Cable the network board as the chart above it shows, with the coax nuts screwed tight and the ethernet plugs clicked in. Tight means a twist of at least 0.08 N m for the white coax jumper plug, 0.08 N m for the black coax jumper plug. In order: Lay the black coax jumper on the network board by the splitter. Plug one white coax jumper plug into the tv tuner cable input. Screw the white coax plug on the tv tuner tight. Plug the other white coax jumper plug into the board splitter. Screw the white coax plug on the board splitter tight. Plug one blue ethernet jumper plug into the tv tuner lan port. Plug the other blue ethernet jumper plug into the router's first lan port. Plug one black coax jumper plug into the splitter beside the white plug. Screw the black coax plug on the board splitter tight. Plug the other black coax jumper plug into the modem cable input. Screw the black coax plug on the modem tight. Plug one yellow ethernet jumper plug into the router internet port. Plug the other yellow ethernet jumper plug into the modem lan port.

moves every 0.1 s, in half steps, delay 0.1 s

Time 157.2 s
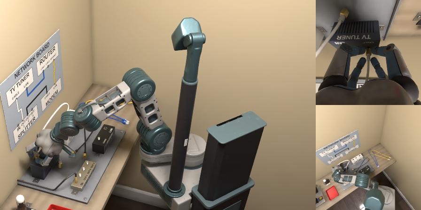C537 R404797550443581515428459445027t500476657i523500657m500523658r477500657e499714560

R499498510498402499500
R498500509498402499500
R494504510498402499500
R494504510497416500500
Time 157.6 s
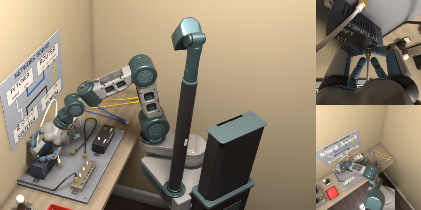C537 R404798550448581474481459411027t500477657i523500657m500523658r477500657e502712581

R496502507497452500500
hold
R500500500
hold
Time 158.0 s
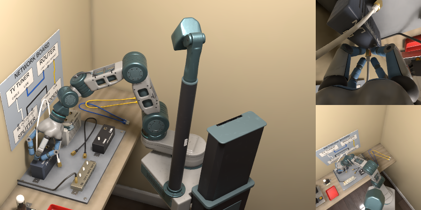C537 R404798551458581459508458409027t500477657i523500657m500523658r477500657e494715589

hold
hold
Rt500504500i496500500m500495500r504500500
R500500500500504500500t500510500i490500500r505500500
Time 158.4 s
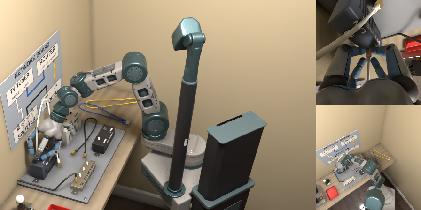C537 R404798551458581459508458410027t500477657i523500657m500523658r477500657e494715590

R500500500500508500500t500505500m500495500
R501500498500510500500t500505500i496500500m500494500r505500500
R501500496500520500500t500499500i502500500m500499500r505500500
R501500496500536500500t500501499i499500499m500498499r502500500
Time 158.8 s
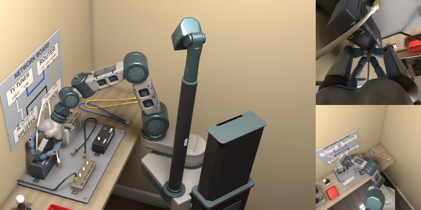C537 R404798551455581462502458409016t500483658i518500658m500518658r483500657e495714589

R502500494500560500500t500507497i488500495m500489495r508500496
R502502491500580500500t500509496i486500494m500487494r509500495
R502500491503592500500t500509496i485500494m500487494r509500495
R501500490503596500500t500509496i485500493m500486493r510500495
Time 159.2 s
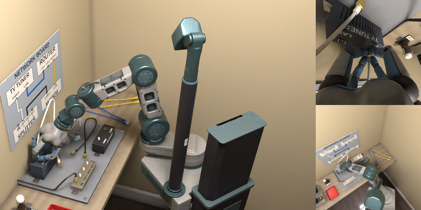C537 R404798551443581486460458419014t500484657i517500658m500516658r485500657e502712580

R498500490502596501500t500510495i484500492m500485492r511500494
R495500491502596501500i483500491m500484492r512500493
R494500492502596501500t500511494i482500490m500483491r513500492
R492500494502592501500t500512494i481500490m500482490r514500492
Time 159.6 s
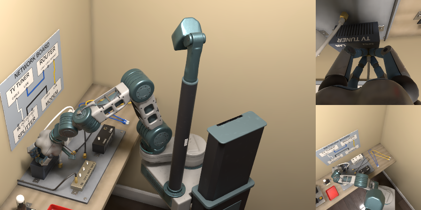C537 R404798550446581521420459455013t500484657i517500658m500516657r486500656e498714559

R493500496500578503500t500513494i479500489m500482490
R493498496500562503500t500514493i478500488m500481489r516500491
R493498499502552501500i477500487m500480488
R493500499502544501500t500515492i476500487m500478488r518500490
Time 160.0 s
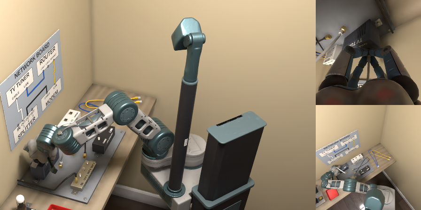C537 R404798549469581549409459510012t500484657i516500658m500516657r486500656e485725539

R497500500t500516492i475500486m500478487r519500489
R499500502500508503500t500517491i475500485m500477486r520500488
hold
Rt500515492i477500487m500479488r517500490
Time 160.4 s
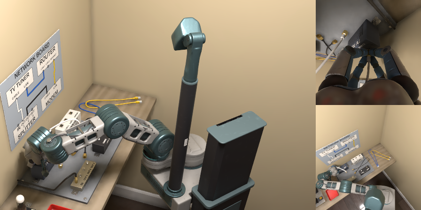C537 R404798549476581553412459524012t500484657i516500658m500515657r486500656e478735532

Rt500513493i479500488m500481489r516500491
R499500502503498500500t500506498i491500496m500492496r507500497
R499500502503494500500t500499500i501500500m500501500r499500500
R497498503500484500500t500497500i503500500m500503500r497500500
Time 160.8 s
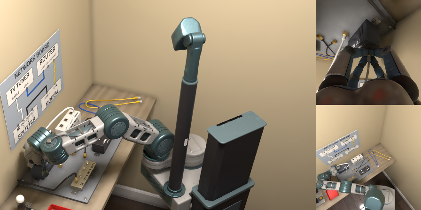C537 R404798549476581554412458523013t500484658i517500658m500516657r486500656e478735532

R499496504500474500500t500496500i504500500m500504500r496500500
R501494506500452500500t500495499i506500499m500506500r493500500
R503494505500428500500t500495499i506500499
R509496508498412499500i503500500r496500501
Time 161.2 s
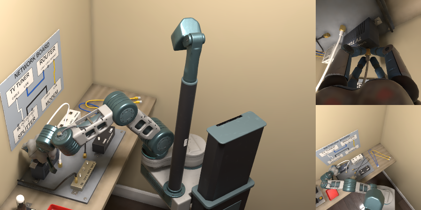C537 R403797549462580546409458497024t500478657i522500658m500521657r480500657e485726539

R509498508497406497500t500499500
R506500508497404497500i499500500
R502500510498402499500t500501501
R502500510497402500500
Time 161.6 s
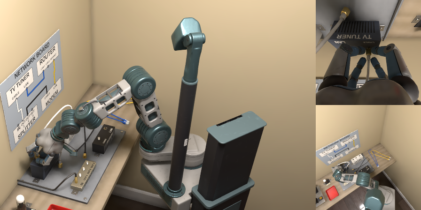C537 R404797550444581517426459447028t500476657i524500658m500523658r477500657e499714563

R499498510497402500500
R497500510498402499500
R494504510498402499500
R495506509497426500500
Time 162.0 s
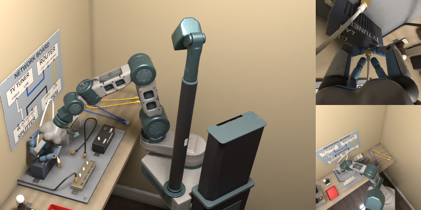C537 R404798550449581471486459410027t500477658i523500657m500523658r477500657e501713583

R499504507499464502500
R502500501
hold
R497500503
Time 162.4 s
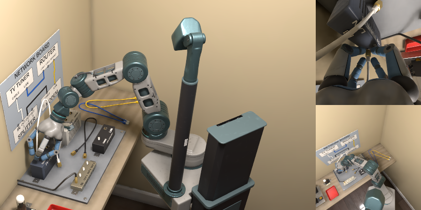C537 R404798551457581459508459409027t500477658i523500657m500523658r477500657e495715590

Rt500502500i499500500m500499500r501500500
Rt500506500i495500500m500495500r505500500
R500500500500502500500
R500500500500506500500t500506500i495500500m500495500r505500500
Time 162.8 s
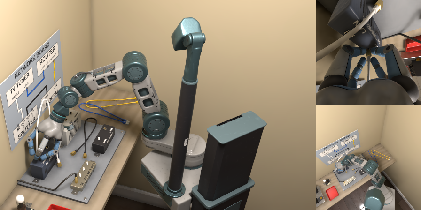C537 R404798551457581459508459409021t500480658i521500658m500521658r480500658e494715591

R501500498500508500500t500505500i495500500m500495500r505500500
R501500498500516500500t500502499i498500499m500498499r502500499
R501500496500528500500t500507497i490500496m500490496r509500496
R502500494500550500500t500508497
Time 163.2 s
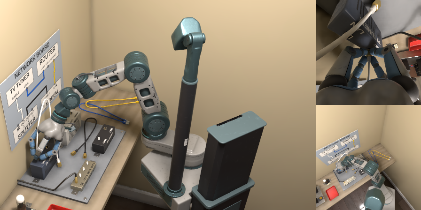C537 R404798551454581463499458409015t500484658i519500658m500518658r484500657e496714589

R502500491500574500500t500507497i490500496
R502500488500590500500
R499500489500594500500
R498500490500594500500
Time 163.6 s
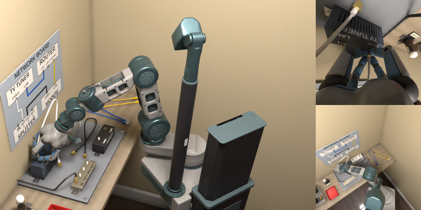C537 R404798551442581493452458423013t500485658i518500658m500517658r485500657e502712578

R495500491502594501500
R492500491502596501500
R490500494502596501500t500506497i489500495m500491495r508500496
R491500495502586501500t500508497i488500495m500491496r509500496
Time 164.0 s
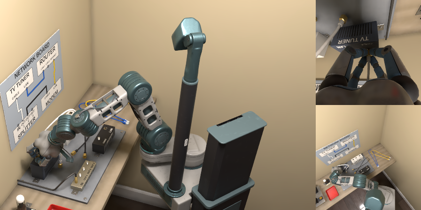C537 R404798550448581527417459464012t500485658i518500658m500516657r485500657e496715557

R494500495502570501500t500509496i487500494m500491496r509500496
R493500496500558503500t500510495i486500493m500490495r510500495
R494500498500550503500t500511494i485500492m500487493r512500493
R496502499502532501500t500512494i484500492m500486493r513500493
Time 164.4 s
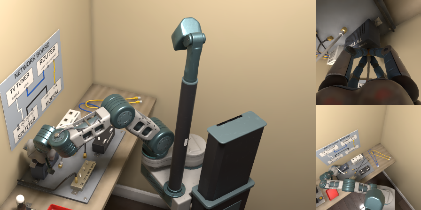C537 R404798549472581551410459515012t500484658i517500658m500515657r487500657e483728538

Ri483500491m500485491r514500492
Rt500513493i482500491m500483491r515500492
Rt500514493i481500490m500482490r516500491
hold
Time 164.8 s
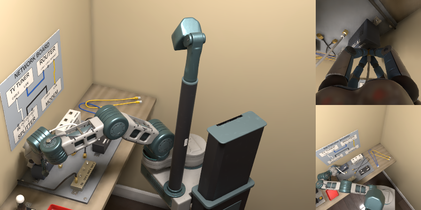C537 R404798549476581553412459523011t500484658i517500657m500515657r487500656e477736532

Rt500511494i483500492m500485492r513500493
Rt500503497i493500496m500495496r503500497
Rt500495499i503500499m500505500r493500500
Rt500493500i506500500m500508501r490500501
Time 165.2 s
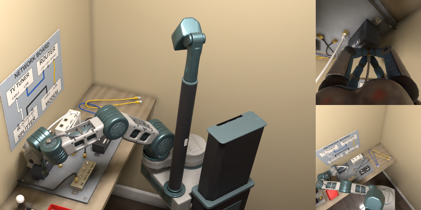C537 R404798549476581554412459523013t500484657i517500657m500516657r486500656e477736532

Rt500493500i507500501m500508501r490500501
Rm500505501r494500501
Rt500499500i502500500r498500500
hold
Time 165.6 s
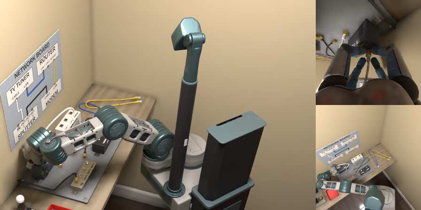C537 R404798549476581554412459523028t500476657i524500658m500523658r476500657e477736531

Ri499500500
hold
hold
hold
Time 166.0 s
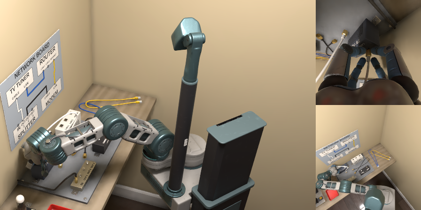C537 R404798549476581554412459523028t500477657i523500657m500523658r477500657e477736531

hold
hold
hold
hold
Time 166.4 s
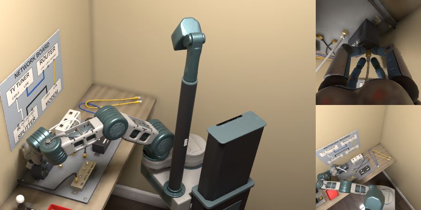C537 R404798549476581554412459523028t500477657i523500657m500523658r477500657e477736531

hold
hold
R500500500500498500500
R502498501500492500500
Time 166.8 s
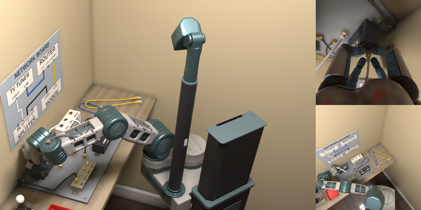C537 R404798549476581554412459523028t500477657i523500657m500523658r477500657e477736531

R502496501500482500500e530458523
R503494503499472502500
R504494501499450502500
R505494507500428500500
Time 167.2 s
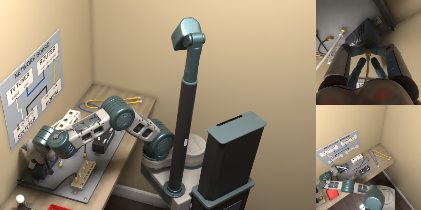C537 R403798549467580549410458508028t500477657i523500657m500523658r477500657e482729536

R506498508498414499500
R508506506498406499500
R506506505498428499500
R503502503497466500500
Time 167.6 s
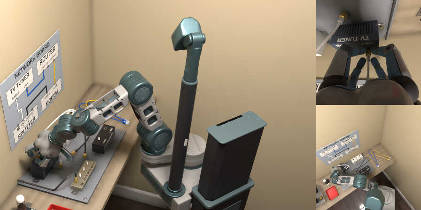C537 R404798550445581522421459454028t500477657i523500657m500523658r477500657e497715556

R500500497498490499500
hold
hold
R500500503500502500500t500505500i495500500m500494500r506500500
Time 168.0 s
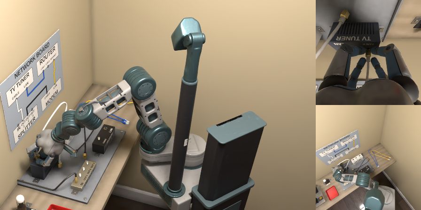C537 R404798550443581516426458448028t500477657i523500657m500523658r477500657e500713562

R500500500500504500500r510500500
R498500499500508500500t500505500i495500500m500494500r504500500
R498500499500510500500t500505500i495500500m500494500r505500500
R498498499500520500500t500501499i498500499m500498499r501500499
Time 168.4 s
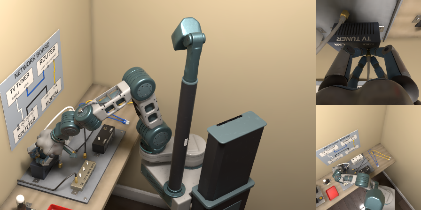C537 R404798550444581518423459451017t500482658i519500658m500518658r483500657e499714561

R497498497500536500500t500509495i485500492m500485492r516500492
R494500498500558500500t500518489i471500482m500473482r527500483
R493500496502576501500t500522486i464500474m500467476r533500476
R494500495502574501500i464500474r533500476
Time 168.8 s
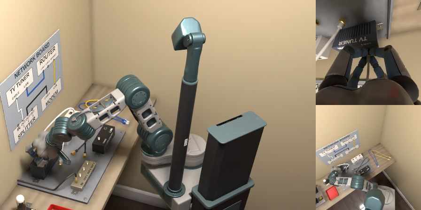C537 R404798550451582531413459471011t500484656i517500657m500514656r486500656e494717552

R495498496500564503500t500521487
R496498499500558503500i467500476
R498500499500540503500i467500477
Rm500470478
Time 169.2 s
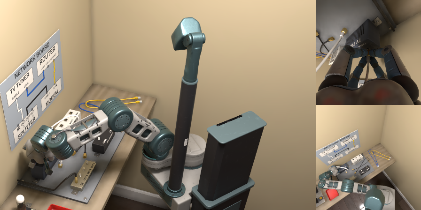C537 R404798549474581552410460518010t500484656i515500655m500513656r487500656e481730535

R499500502500506503500
Ri469500478r533500475
hold
hold
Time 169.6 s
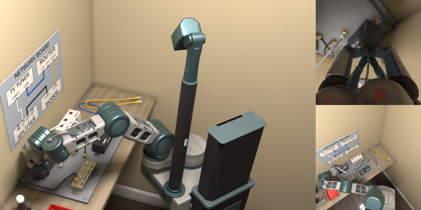C537 R404798549475581552411460521010t500484656i515500655m500513656r487500656e478734533

Rt500512493i482500490m500482489r520500488
Rt500501499i498500499m500498499r502500499
Rt500498500i502500500m500502500r498500500
Rt500496500i504500500m500504500r496500500
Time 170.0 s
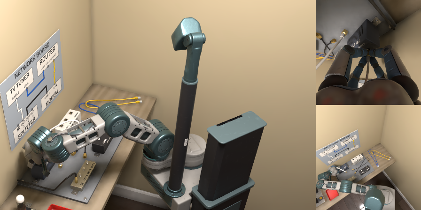C537 R404798549475581552411459521013t500483656i516500656m500514656r485500657e479734533

hold
hold
hold
hold
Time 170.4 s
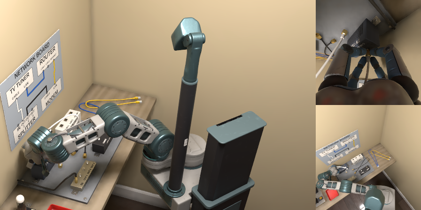C537 R403798549475581553412459522019t500480656i519500655m500518656r482500657e478734533

hold
hold
hold
hold
